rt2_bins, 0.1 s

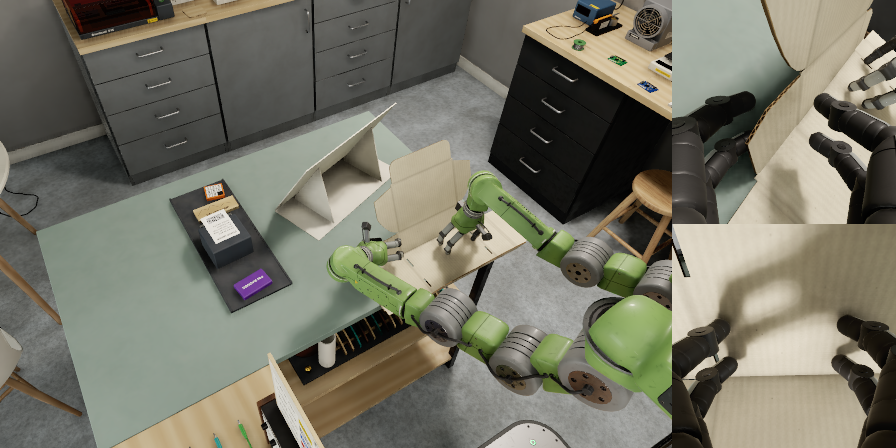R 637 -53 880, 14 1 -99, -1 100 1, 84, tips 18 -50 147, 18 50 146, -18 50 147, -18 -50 147. L 703 162 911, 30 -79 -54, -74 -54 40, 45, tips 19 31 147, 18 -30 147, -18 -31 147, -18 30 146. Base. Camera -27 791 2075, 57 -35 -75, -51 -86 1

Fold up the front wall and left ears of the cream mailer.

0 128 128 128 128 128 128 65 128 128 128 128 128 128 128 128 128 128 128 128 117 125 130 124 128 124 164 128 128 128 128 128 128 128 128 128 128 128 128 128 128 128
